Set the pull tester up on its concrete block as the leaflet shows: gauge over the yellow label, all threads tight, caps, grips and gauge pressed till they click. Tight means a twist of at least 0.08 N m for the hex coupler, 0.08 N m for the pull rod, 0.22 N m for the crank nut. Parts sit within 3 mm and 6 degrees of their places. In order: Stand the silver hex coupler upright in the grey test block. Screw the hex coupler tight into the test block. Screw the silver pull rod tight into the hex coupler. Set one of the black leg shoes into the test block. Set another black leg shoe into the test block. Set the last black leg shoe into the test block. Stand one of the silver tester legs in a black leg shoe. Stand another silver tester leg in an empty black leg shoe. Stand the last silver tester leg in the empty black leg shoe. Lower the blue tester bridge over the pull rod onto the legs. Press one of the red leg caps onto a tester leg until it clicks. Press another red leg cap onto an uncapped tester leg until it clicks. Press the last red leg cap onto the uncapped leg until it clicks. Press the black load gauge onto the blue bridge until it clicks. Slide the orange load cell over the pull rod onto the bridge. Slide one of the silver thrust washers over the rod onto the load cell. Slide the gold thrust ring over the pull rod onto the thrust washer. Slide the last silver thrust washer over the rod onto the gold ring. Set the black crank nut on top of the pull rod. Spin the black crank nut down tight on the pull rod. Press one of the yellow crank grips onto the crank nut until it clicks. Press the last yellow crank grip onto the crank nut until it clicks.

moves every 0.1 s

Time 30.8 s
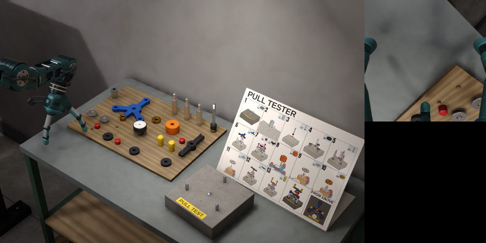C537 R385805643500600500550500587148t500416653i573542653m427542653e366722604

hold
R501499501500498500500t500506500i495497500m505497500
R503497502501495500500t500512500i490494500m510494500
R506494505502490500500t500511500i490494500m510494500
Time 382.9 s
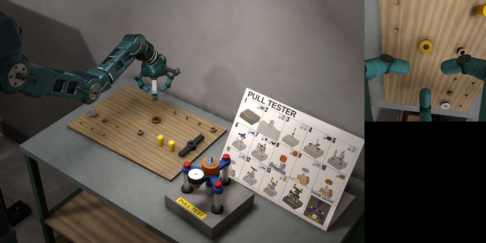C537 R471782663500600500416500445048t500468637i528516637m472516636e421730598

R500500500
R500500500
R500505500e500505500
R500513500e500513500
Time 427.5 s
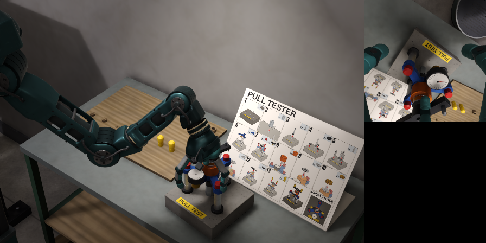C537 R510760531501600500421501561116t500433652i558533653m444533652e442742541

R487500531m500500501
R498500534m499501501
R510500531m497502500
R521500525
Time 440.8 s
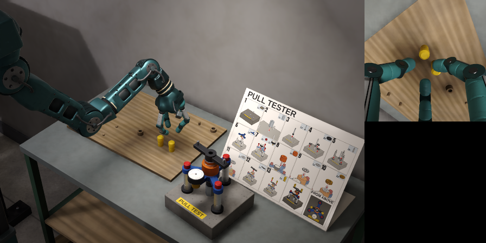C537 R486790620499600500401500516033t500473652i520511651m479512651e423745578

R501526499
R500513499
hold
hold
hold
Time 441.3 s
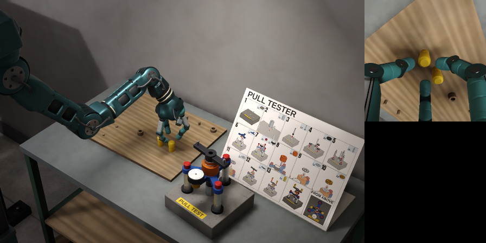C537 R486795620500600500401500517036t500473653i523513652m477513652e422746576

hold
R501506500
R502513500
R502517500
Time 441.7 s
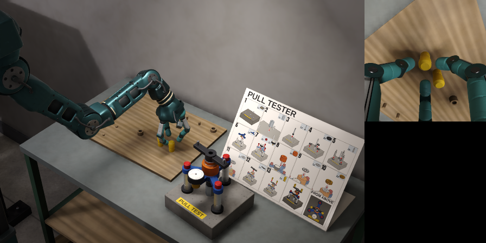C537 R486798620500600500401500516037t500473653i523513652m477513652e422746576

R501518501
R500518500
R500515500
R500509500
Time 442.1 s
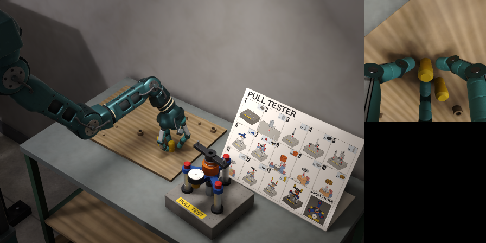C537 R486805620500600500401500516037t500473653i523513652m477513652e422746576

R500503500
hold
Rt500503500i498499500m502499500
Rt500505500i496498500m504498500
Rt500505500
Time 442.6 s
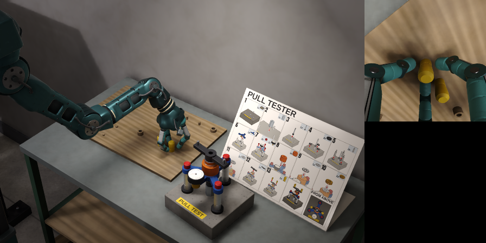C537 R486805620500600500401500517033t500476653i522512652m478512652e422746576

Rt500505500i496498500m504498500
Rt500505500i496498500m504498500
Rt500505500i496498500m504498500
Rt500505500i496498500m504498500
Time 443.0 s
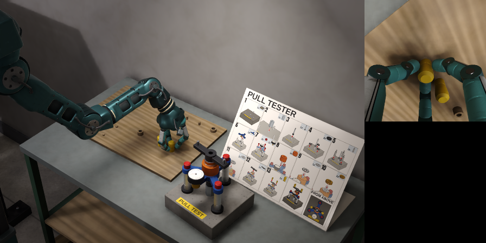C537 R486805620500600500401500517023t500481653i518510652m482510652e422746576

Rt500505500i496498500m504498500
Rt500500499i500500499m504498500
Rt500507497i491495496m508495496
Rt500520489i476486484m523487485
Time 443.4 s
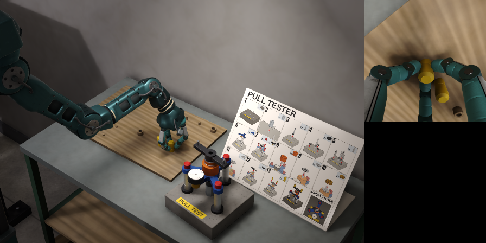C537 R486805620500600500401500517017t500484652i516509652m486508652e422746576

Rt500529482i465480473m533481473
Rt500523486i471483479m527484479
Rm527485481
Ri472484480
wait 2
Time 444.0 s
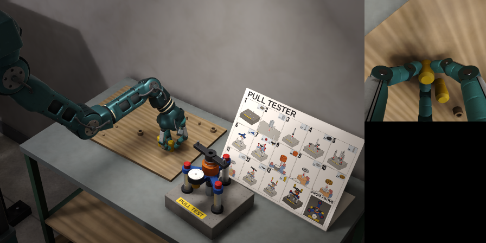C537 R486805620500600500401500517015t500486652i515509652m487508652e422746576

R500491500
R501481499
R505473493
R510468485499501500500
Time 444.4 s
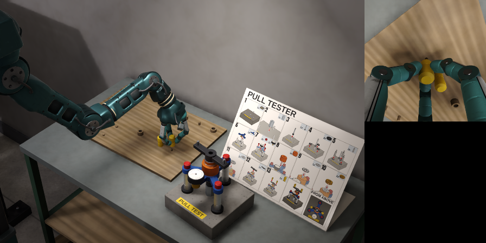C537 R488797618500600500401500517015t500486652i515509652m487508652e422746576

R515464475499502500500
R519461468500502500500t500524486i470482478m528484479
R521460463500502501500t500526484i467481474m531482475
R520459462500503501500t500529480i464479469m534481470
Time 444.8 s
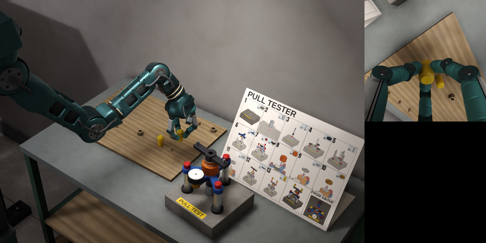C537 R496781604500600500402500520014t500486652i515509652m487508651e427746572

R518459462500503500500t500530479i463478467m536480468
R516459461499503500500
R515459461499502500500i463478468
R514459460499502500500
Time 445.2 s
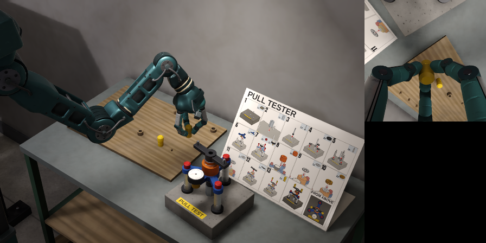C537 R502763588500600500403500524014t500486651i515508652m487508651e435742567

R513459459500503500500
R511460460
R509461462499502501500
R507464465499502501500
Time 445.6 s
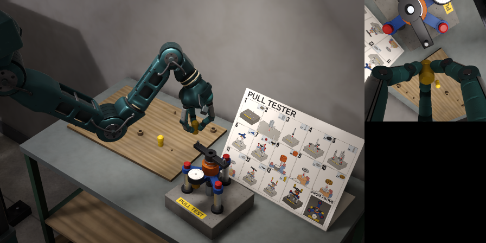C537 R507747571500600500404500527014t500486651i515508652m487508651e444736561

R505472473500502500500
R503482481
R502491491
hold
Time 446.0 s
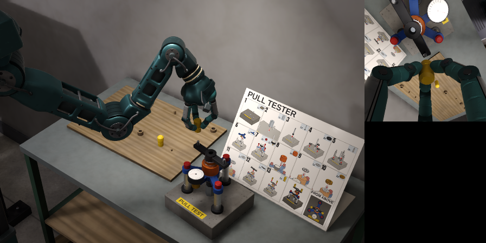C537 R508740565500600500404500528014t500486651i515508652m487508651e449732558

R500500500
hold
hold
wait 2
R499501500
